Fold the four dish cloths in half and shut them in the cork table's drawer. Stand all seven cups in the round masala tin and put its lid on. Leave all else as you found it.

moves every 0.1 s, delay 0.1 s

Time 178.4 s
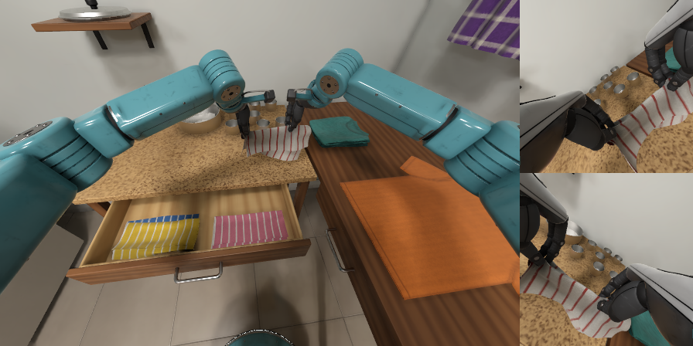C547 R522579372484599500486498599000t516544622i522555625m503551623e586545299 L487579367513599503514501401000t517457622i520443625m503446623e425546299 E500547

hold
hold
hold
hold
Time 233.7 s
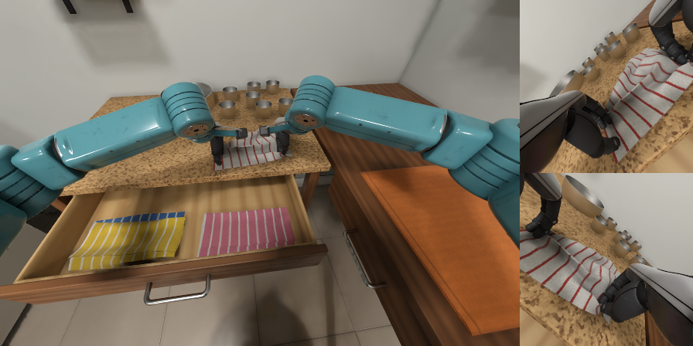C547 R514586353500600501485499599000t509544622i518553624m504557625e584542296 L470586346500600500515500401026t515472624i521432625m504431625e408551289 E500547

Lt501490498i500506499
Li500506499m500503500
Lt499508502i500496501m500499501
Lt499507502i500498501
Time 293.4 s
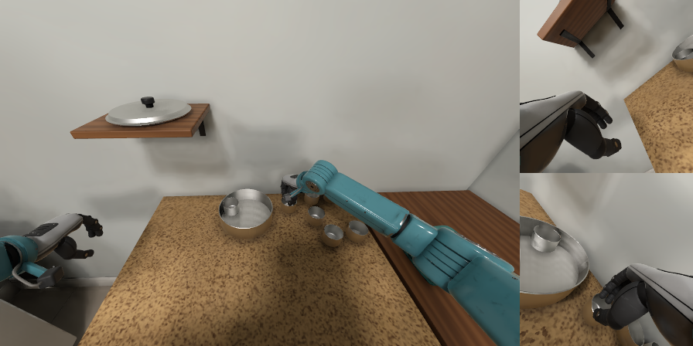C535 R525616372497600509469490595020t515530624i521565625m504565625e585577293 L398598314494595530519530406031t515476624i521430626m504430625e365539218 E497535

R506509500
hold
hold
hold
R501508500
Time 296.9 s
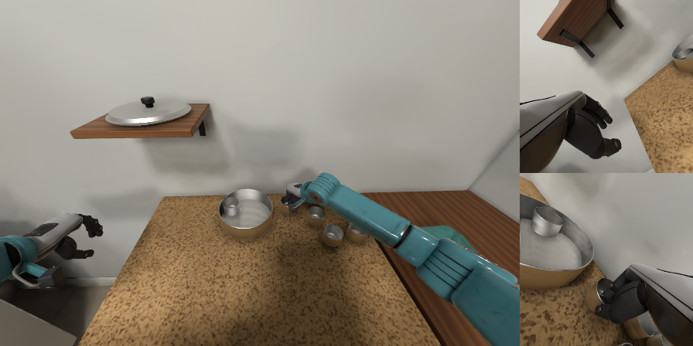C535 R528624372497600509469490595001t515536625i520549625m504554625e586581290 L398598314494595530519530406031t515476624i521430626m504430625e365539218 E497535

R497479500
R495478500e500489506
R492479500e497489507
R489482501e493491507
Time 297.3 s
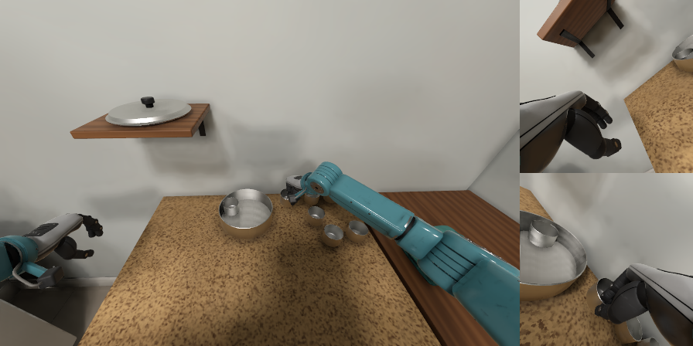C535 R527615372497599510469490595001t515536625i520549625m504554625e587577292 L398598314494595530519530406031t515476624i521430626m504430625e365539218 E497535

R483486502499499500500
R479492502498497500500
R476496503498495499500
R474499504498495499500
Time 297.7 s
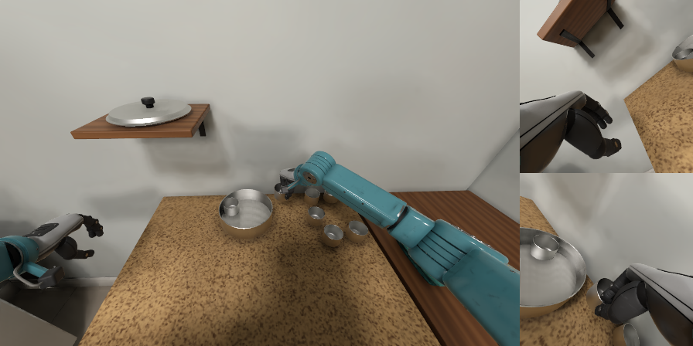C535 R519609372497600508466492594001t515536625i520549625m504554625e580574297 L398598314494595530519530406031t515476624i521430626m504430625e365539218 E497535

R472500504498495500500
R472501504498495500500
R473500504499495499500
R473500504499495499500
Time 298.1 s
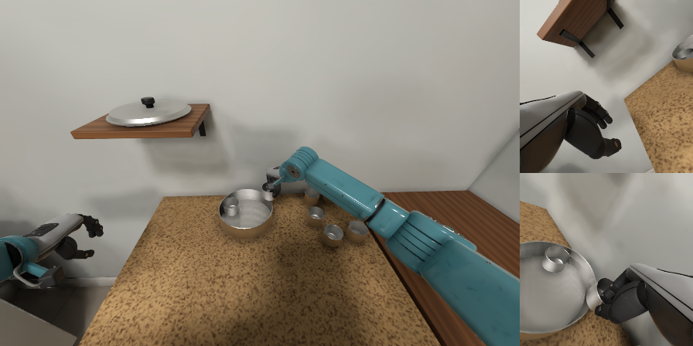C535 R509609374498600505460495592001t515536625i520549625m504554625e572572299 L398598314494595530519530406031t515476624i521430626m504430625e365539218 E497535

R473500503498496499500
R474501503498496499500
R475503502
R477504501
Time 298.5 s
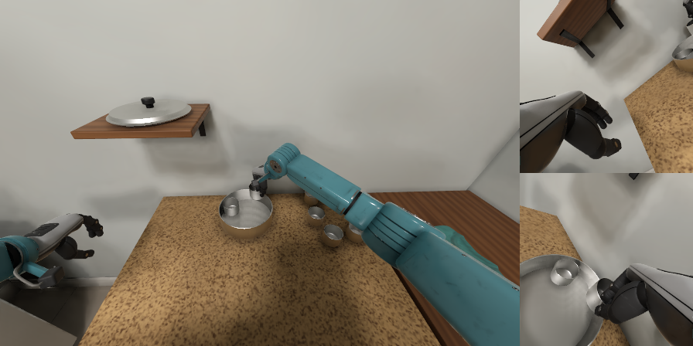C535 R496610375499600501453498588001t515536625i520549625m504554625e557569301 L398598314494595530519530406031t515476624i521430626m504430625e365539218 E497535

R486503500
R495501500
R500500500
hold
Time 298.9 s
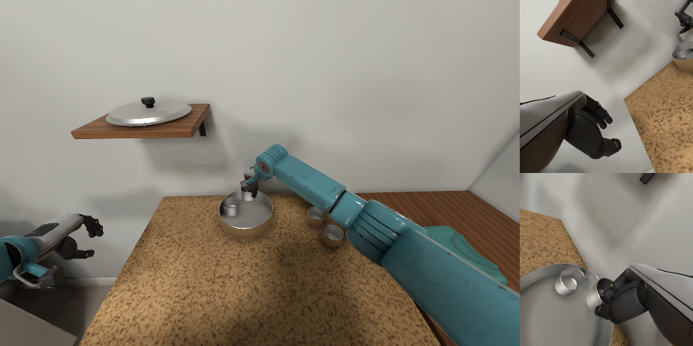C535 R491611375499600502453498588001t515536625i520549625m504554625e554568301 L398598314494595530519530406031t515476624i521430626m504430625e365539218 E497535

R500501500
R499507501
R498513502
R497516502
R497516502
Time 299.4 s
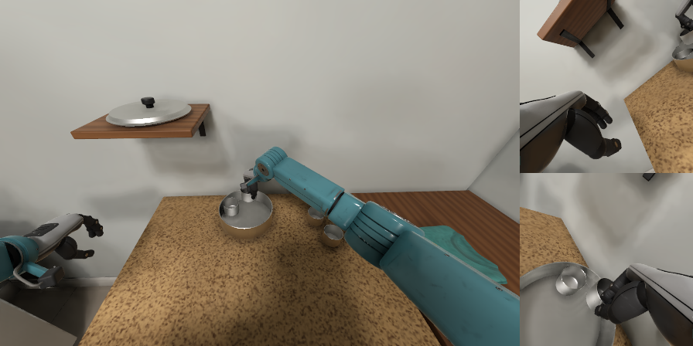C535 R491614375499600502453498588001t515536625i520550625m504554625e553569301 L398598314494595530519530406031t515476624i521430626m504430625e365539218 E497535

R497516503
R497516503
R496516502
R497514502e494499500
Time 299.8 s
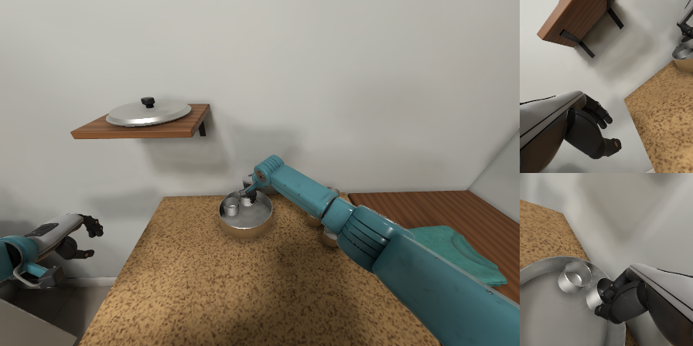C535 R489620377499600502453498588001t515536625i520550625m504554625e549570300 L398598314494595530519530406031t515476624i521430626m504430625e365539218 E497535

R498509501e498497500
R500503501
hold
hold
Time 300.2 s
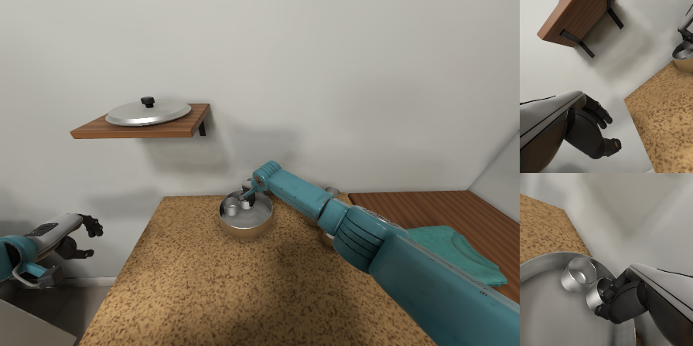C535 R488624377499600502453498588001t515536625i520550625m504554625e547570299 L398598314494595530519530406031t515476624i521430626m504430625e365539218 E497535

R497501503
R495502505
R495502503
R498502501e496495501
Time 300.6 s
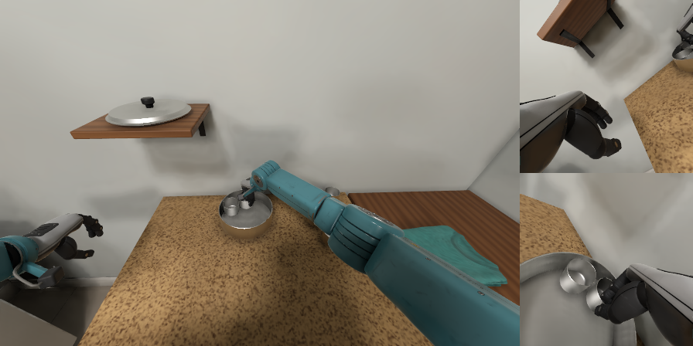C535 R487625378499600502453498588001t515536625i520550625m504554625e544569299 L398598314494595530519530406031t515476624i521430626m504430625e365539218 E497535

hold
R501500501
hold
hold
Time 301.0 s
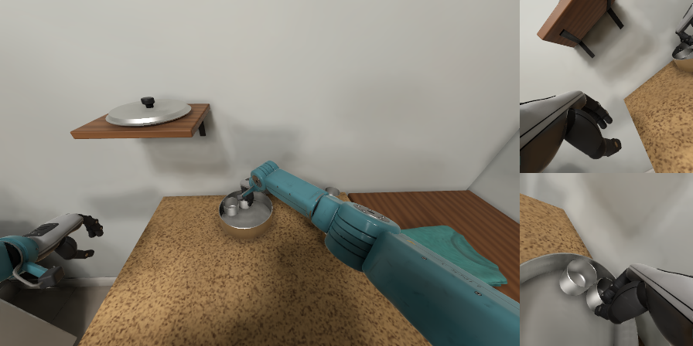C535 R487625378499600502453498588001t515536625i520550625m504554625e543567299 L398598314494595530519530406031t515476624i521430626m504430625e365539218 E497535

Rt502508498i501503501m500499500
Rt501503499i500499500
Rt500499500i499500500m500501500
Rt499498500i499500500
Rt500498500i500501500m500502500
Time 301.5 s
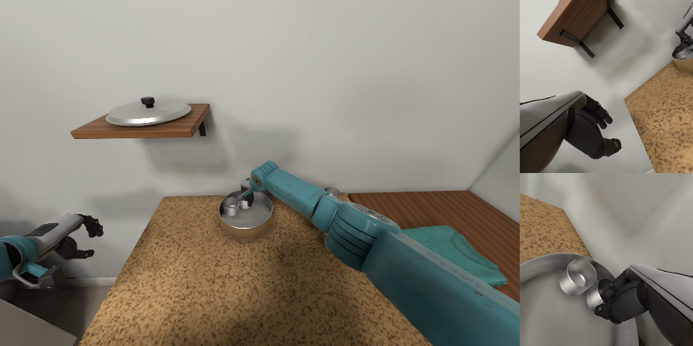C535 R487625378499600502453498588002t515535625i521551626m504555625e543567299 L398598314494595530519530406031t515476624i521430626m504430625e365539218 E497535

Rt500498500i500503501m500503500
Rt500495500i500508500m500506500
Rt500492499i500517500m500508500
Rt500495500i501510499
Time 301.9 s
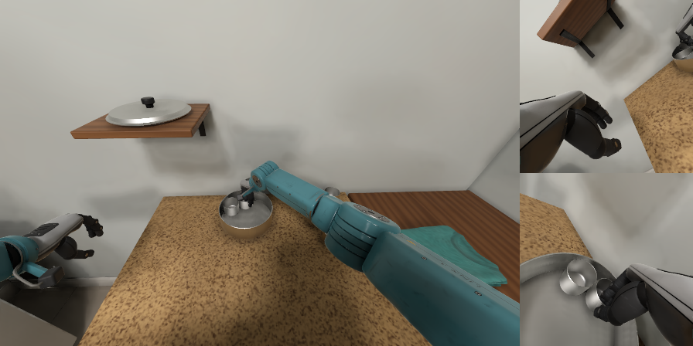C535 R487625378499600502453498588010t515531625i520554626m504559625e543567299 L398598314494595530519530406031t515476624i521430626m504430625e365539218 E497535

Rt500499500i501508500
Ri501502500
hold
hold
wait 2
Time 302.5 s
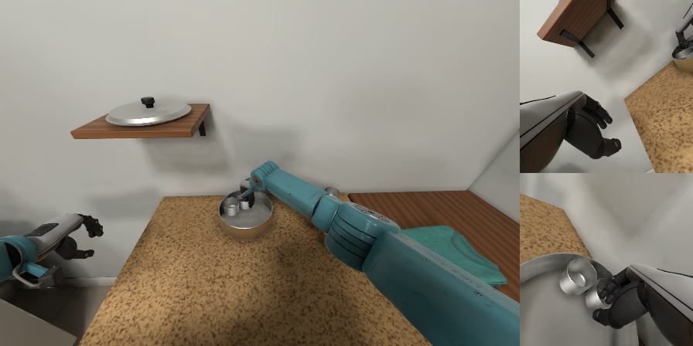C535 R487625378499600502453498588021t515529625i521565626m504564625e543567299 L398598314494595530519530406031t515476624i521430626m504430625e365539218 E497535

hold
R500489500
R500479500e512490506
R503476498e518489507
R508480496
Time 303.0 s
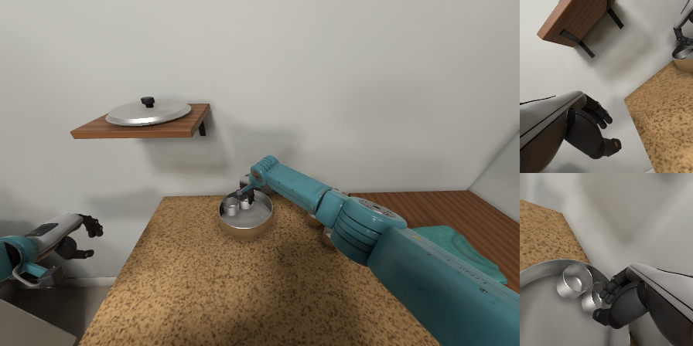C535 R487620378499600502453498588021t515529625i521565626m504564625e545565301 L398598314494595530519530406031t515476624i521430626m504430625e365539218 E497535

R514485492500501501500
R521490488500503501500
R527496484500503500500
R530499482499503500500
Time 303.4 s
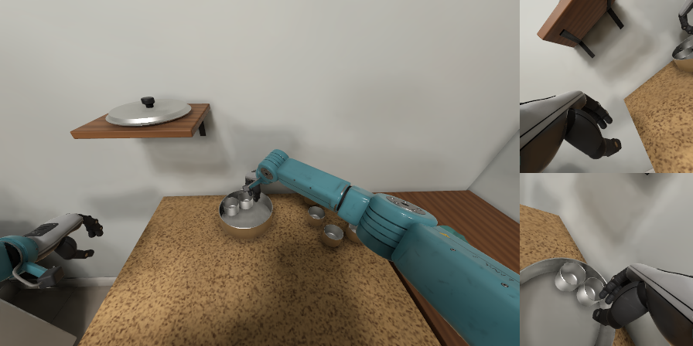C535 R494614374499600502456497590021t515529625i521565626m504564625e557565302 L398598314494595530519530406031t515476624i521430626m504430625e365539218 E497535

R532500481499503500500
R532499482500504500500
R532500481500504500500
R531500481499503500500
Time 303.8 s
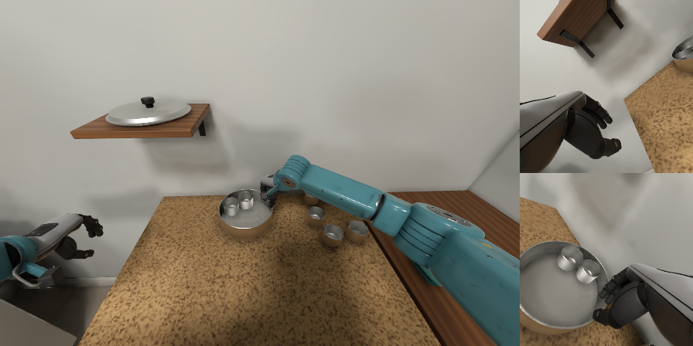C535 R508614367499600503461497592021t515529625i521565626m504564625e575568300 L398598314494595530518530406031t515476624i521430626m504430625e365539218 E497535

R531500481499503500500
R531499482499504499500
R532500482500504499500
R532500482500503500500
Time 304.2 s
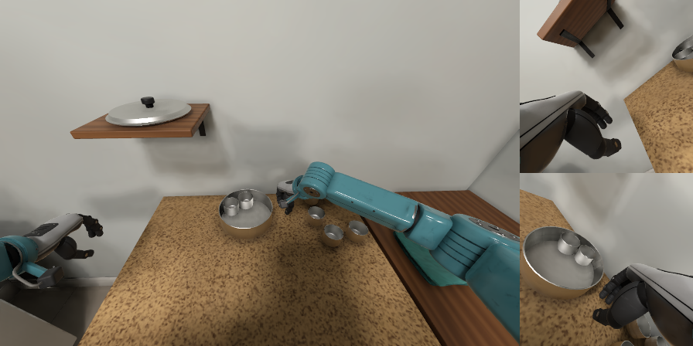C535 R521614359499600502466498594021t515529625i521565626m504564625e589570295 L398598314494595530519530406031t515476624i521430626m504430625e365539218 E497535

R532500481499503500500
R531499481499503500500
R531500482500504500500
R532500482500504500500
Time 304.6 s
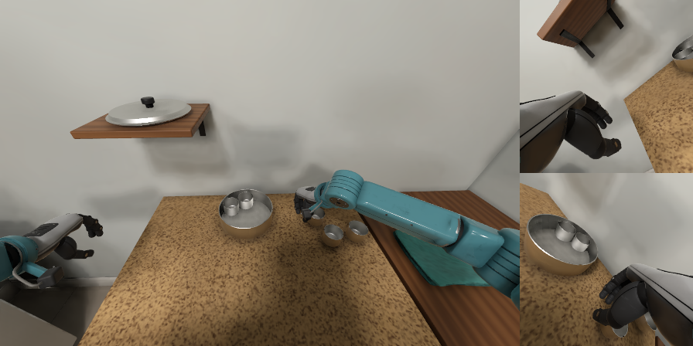C535 R535613351499600502470497595021t515529625i521565626m504564625e603570287 L398598314494595530519530406031t515476624i521430626m504430625e365539218 E497535

R532500482499503500500
R531499482499503500500
R529501483500504500500
R527503484500504500500
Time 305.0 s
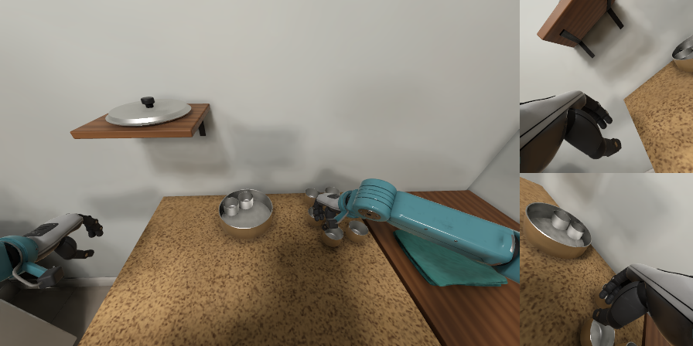C535 R549613344499600502475497597021t515529625i521565626m504564625e614568278 L398598314494595530519530406031t515476624i521430626m504430625e365539218 E497535

R522507487
R517509490
R513512492
R511513494
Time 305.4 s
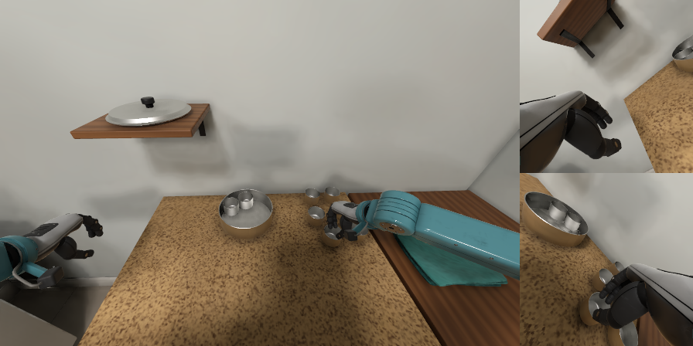C535 R557616339499600503478497597021t515529625i521565626m504564625e621566270 L398598314494595530519530406031t515476624i521430626m504430625e365539218 E497535

R506508497
R502503499
hold
hold
R501506500
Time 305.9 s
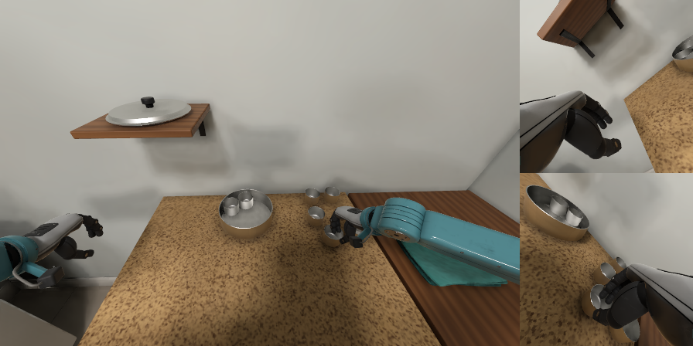C535 R560619337499600502478498597021t515529625i521565626m504565625e623566267 L398598314494595530519530406031t515476624i521430626m504430625e365539218 E497535

R501513500
R501516499
R501515499
R501509499
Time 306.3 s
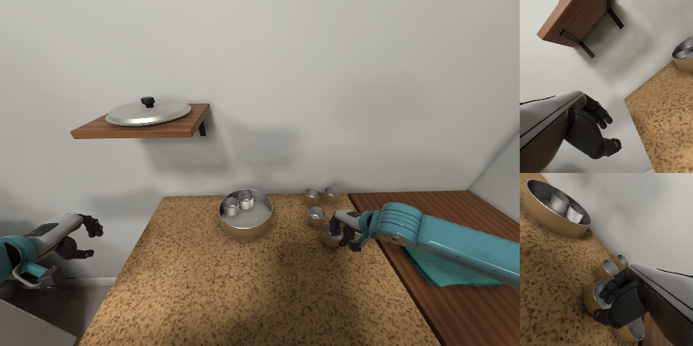C535 R560624337499600502478498597021t515529625i521565626m504565625e623567266 L398598314494595530519530406031t515476624i521430626m504430625e365539218 E497535

hold
hold
Rt500504500i500497500m500497500
Rt500506500i500494500m500495500
Rt500506500m500495500
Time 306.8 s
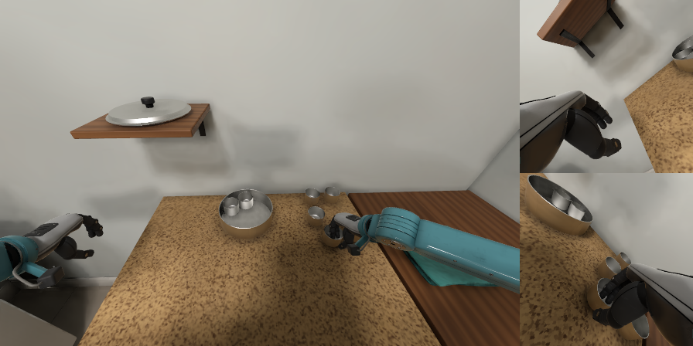C535 R560626337499600502478498597018t515530625i521563626m504563625e623568266 L398598314494595530519530406031t515476624i521430626m504430625e365539218 E497535

Rt500506500i500494500m500495500
Rt500506500i500494500m500495500
Rt500505500i500494500m500495500
R500501500t500506500i500494500m500495500
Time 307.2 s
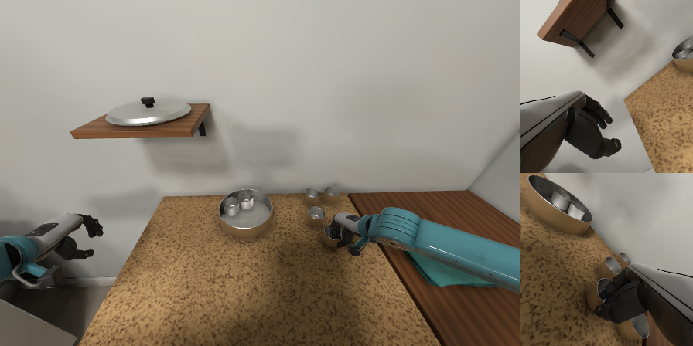C535 R560626337499600502478498597005t515537625i521557626m504558625e623568266 L398598314494595530519530406031t515476624i521430626m504430625e365539218 E497535

Rt500503499i500497499m500499499
Rt501508496i499495497m500498498
Rt501513495i499493496m500497498
R500500500t501514494i499492496
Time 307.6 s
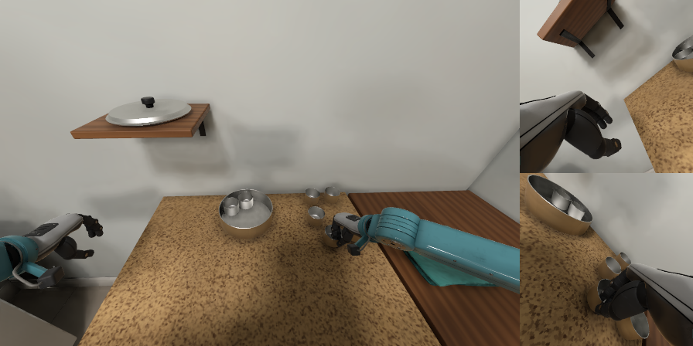C535 R560626337499600502478498597001t515538625i521554626m504556625e623568266 L398598314494595530519530406031t515476624i521430626m504430625e365539218 E497535

Rt501513495
Rm501496498
Rt501512496
hold
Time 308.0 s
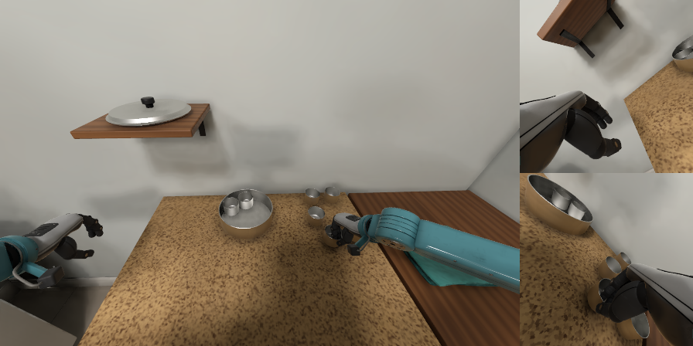C535 R560626337499600502478498597000t515540624i521554625m504556625e623568266 L398598314494595530519530406031t515476624i521430626m504430625e365539218 E497535

hold
R500493500
R500485500
R499481501
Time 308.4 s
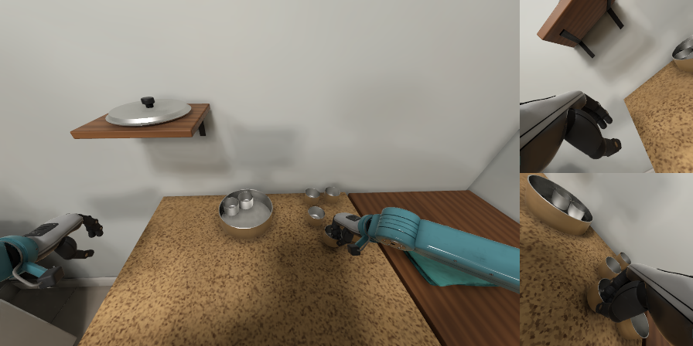C535 R560625337499600502478498597000t515540624i521554625m505556625e623568266 L398598314494595530519530406031t515476624i521430626m504430625e365539218 E497535

R498480501e501490504
R497479501
R496478502
R492479503
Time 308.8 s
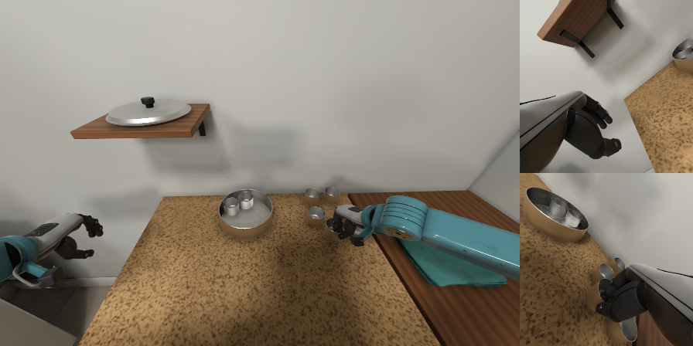C535 R560617337499600502478498597000t515540624i521554625m505556625e623564267 L398598314494595530519530406031t515476624i521430626m504430625e365539218 E497535

R488482504
R481487506500498499500
R476491508500497499500
R471496510500496500500
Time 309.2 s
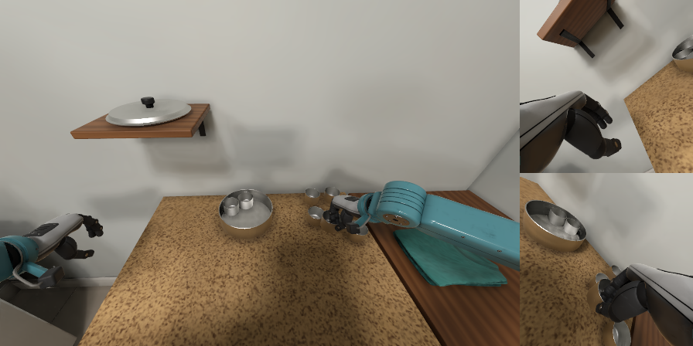C535 R554609339500600502477498597000t515540624i521554625m505556625e621564272 L398598314494595530519530406031t515476624i521430626m504430625e365539218 E497535

R469499511500496500500
R468500511500496500500
R467499511500496500500
R467499511500496500500e476502521
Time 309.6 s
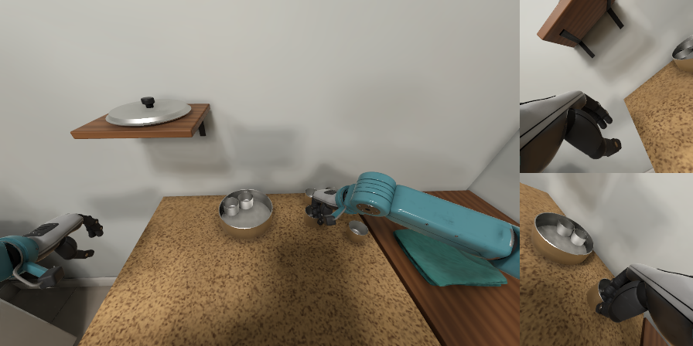C535 R542608343500600502471498596000t515540624i521554625m505556625e612567281 L398598314494595530519530406031t515476624i521430626m504430625e365539218 E497535

R468499511500496500500
R468499511500496500500
R468500510500496500500
R467500510501496500500
